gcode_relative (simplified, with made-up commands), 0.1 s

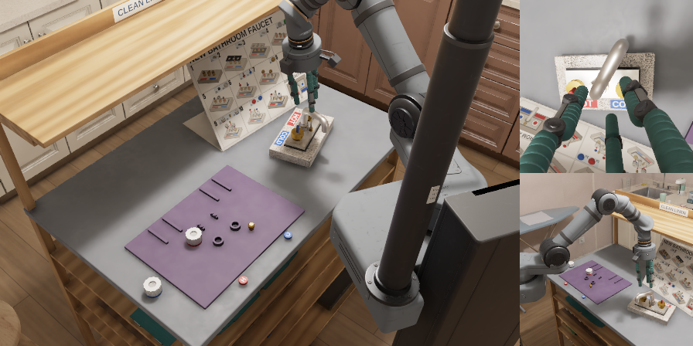R 633 24 181, 4 -18 -98, -100 4 -5, 47. Base. Camera -472 540 1072, 68 -23 -70, -32 -95 0

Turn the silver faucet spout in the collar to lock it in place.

G91 G1 X1.8 Y-2.2 Z0.5 A2.6 B0.4 C-2.6 S47.0
